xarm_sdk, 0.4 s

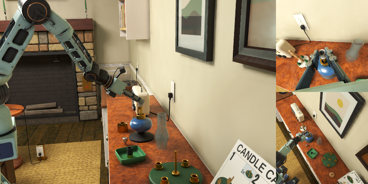R 656 45 201, 81 6 -58, 8 -100 1, 23. Camera 145 -1065 542, 40 88 -24, 91 -42 -3
arm.set_servo_cartesian([655.9, 45.5, 201.1, 178.8, -54.5, 5.7])
arm.set_gripper_position(142)

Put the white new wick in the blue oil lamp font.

arm.set_servo_cartesian([655.7, 45.5, 195.1, 178.8, -54.5, 5.6])
arm.set_gripper_position(76)
